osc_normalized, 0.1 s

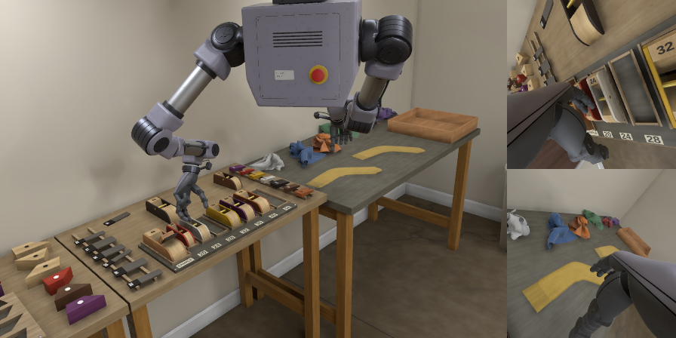R 628 -9 1017, -6 4 -100, 99 -11 -6, 96, tips 15 -12 123, 26 105 124, 5 106 125, -16 106 122, -40 102 103. L 58 406 960, -51 -58 -63, 19 -79 58, 69, tips 15 -4 124, 24 -89 125, 5 -89 125, -11 -40 66, -27 -38 59. Base. Camera -1220 -233 1698, 88 29 -39, 28 -96 -6

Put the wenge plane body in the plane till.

[0.000, 0.000, 0.000, 0.000, 0.000, 0.000, -1.00, 0.000, 0.000, 0.000, 0.000, 0.000, 0.000, 0.000, 0.000, 0.000, 0.000, 0.000, 0.000, 0.000, 0.000, 0.000, -0.009, -0.009, 0.011, -0.088, 0.002, -0.075, -0.45, 0.000, 0.000, 0.000, 0.000, 0.000, 0.000, 0.000, 0.000, 0.000, 0.000, 0.000, 0.000, 0.000, 0.000, 0.000, 0.000, 0.000, 0.000]
